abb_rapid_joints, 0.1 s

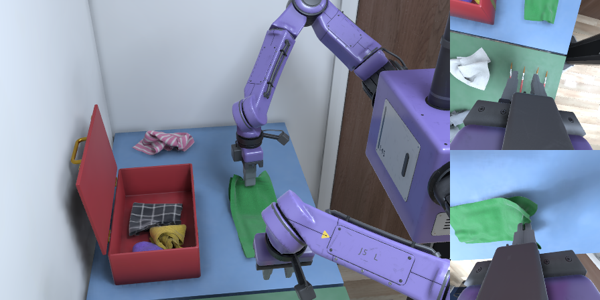R joints 136 33 33 119 -46 -62 66, 432 -175 70, -1 0 -100, 13 -99 0, 3. L joints 142 72 46 118 -32 -89 -25, 431 246 189, 1 -37 -93, -100 -3 0, 30. Torso joints 671. Base. Camera 560 856 890, -5 -82 -57, -100 7 -2
T_ROB_R: MoveAbsJ [136.4,32.8,33.2,118.7,-46.0,-61.6,65.9], vmax, fine, tool0;
T_ROB_R: g_MoveTo 3.5;
T_ROB_L: MoveAbsJ [142.0,72.1,45.8,117.9,-31.5,-89.3,-24.5], vmax, fine, tool0;
T_ROB_L: g_MoveTo 30.2;
Set_torso [671.3];
Set_base [0.0,0.0,0.0];

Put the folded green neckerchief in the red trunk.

T_ROB_R: MoveAbsJ [140.7,30.2,36.6,118.4,-39.1,-66.5,68.5], vmax, fine, tool0;
T_ROB_R: g_MoveTo 0.0;
T_ROB_L: MoveAbsJ [142.0,72.2,45.8,118.0,-31.6,-89.3,-24.5], vmax, fine, tool0;
Set_base [-0.1,0.0,0.0];
